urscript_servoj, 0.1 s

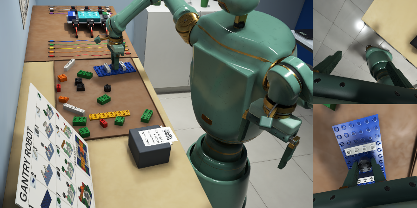R joints 59 114 -74 119 113 -71 36, 280 -537 850, 1 0 -100, -18 -98 0, 30. L joints 153 79 -114 127 162 -133 103, 360 356 1058, 0 0 -100, 9 -100 0, 110. Torso joints 243. Base. Camera 943 635 1563, -52 -64 -57, -81 58 9
servoj([1.0251, 1.9983, -1.2959, 2.0854, 1.9670, -1.2355, 0.6342]) # right
rq_move(185) # right
servoj([2.6655, 1.3834, -1.9882, 2.2106, 2.8308, -2.3300, 1.8017]) # left
rq_move(0) # left
set_torso([0.243])
set_base([0.000, 0.000, 0.0000])

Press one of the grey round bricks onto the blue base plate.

servoj([1.0247, 1.9967, -1.2958, 2.0846, 1.9662, -1.2358, 0.6352]) # right
rq_move(152) # right
set_base([0.000, 0.000, 0.0001])
